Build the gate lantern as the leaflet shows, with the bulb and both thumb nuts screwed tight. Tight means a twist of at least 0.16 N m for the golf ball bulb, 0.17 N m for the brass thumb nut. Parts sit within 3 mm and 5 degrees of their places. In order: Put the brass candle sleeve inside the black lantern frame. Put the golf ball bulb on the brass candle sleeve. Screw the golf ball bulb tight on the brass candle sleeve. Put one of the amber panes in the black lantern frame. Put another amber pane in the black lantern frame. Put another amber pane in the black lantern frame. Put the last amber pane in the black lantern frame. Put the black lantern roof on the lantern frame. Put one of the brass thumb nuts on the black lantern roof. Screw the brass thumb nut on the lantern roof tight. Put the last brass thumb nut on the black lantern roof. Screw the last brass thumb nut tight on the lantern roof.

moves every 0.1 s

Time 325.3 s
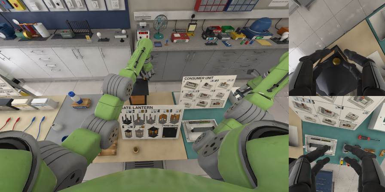C557 R646625330500600500597500524039t518473647i518528646m482528646r482472646e591587281 L502641385505599509587499451033t518525647i518475646m482476646r482525646e473579306 E498556

L492508502501446501500
L494506499500465500500
L497502498500486500500
hold
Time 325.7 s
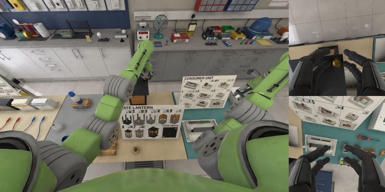C557 R646625330500600500597500524039t518473647i518528646m482528646r482472646e591587281 L500643386501599510600500491033t518525647i518475646m482476646r482525646e473580306 E498556

L499499498
Lt500497500i500502500m500502500r500498500
L499499499t500492500i500508500m500508500r500492500e501503502
L499499499t500496500i500503500m500502500r500497500
Lt500491497i500513496m500513496r500486496
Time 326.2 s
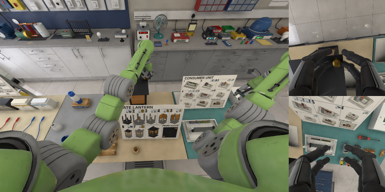C557 R646624330500600500597500524039t518473647i518528646m482528646r482472646e591586281 L500642386501599510600500491023t518519646i518480646m482480646r482520646e474581306 E498556

L499498499501504500500t500498500i500501500m500502500r500498500
L502499497500523500500t500496501i500503501m500500501r500496501
L504499496500544500500i500500502m500498501r500502501
L505499494500556500500t500498501i500503501m500499500
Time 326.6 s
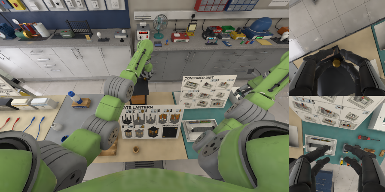C557 R646624330500600500597500524039t518473647i518528646m482528646r482472646e591586281 L502642386505599509587500451015t518515647i518484647m482480647r482519647e473582306 E498556

L505500493500558500500t500490495i500515493m500518493r500483493
L504499493500558500500t500479489i500530484m500533484r500467484
L502499492500558500500t500479489i500529484m500534483r500467483
L501498491500558500500t500488494i500517491m500529486r500471486
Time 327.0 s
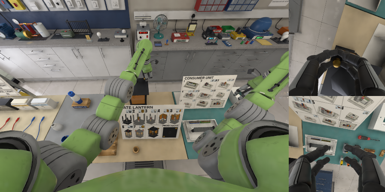C557 R646624330500600500597500524039t518473647i518528646m482528646r482472646e591586281 L504642383509600503523501403000t518506643i518496641m482484646r482516646e473584307 E498556

L500498490500558500500t500490495i500513494m500526488r500474488
L498498490500558500500t500492496i500511495m500523490r500476490
L496498491500558500500t500493497i500509496m500522491r500478491
L495498491500558500500t500495498i500507497m500520492r500480492
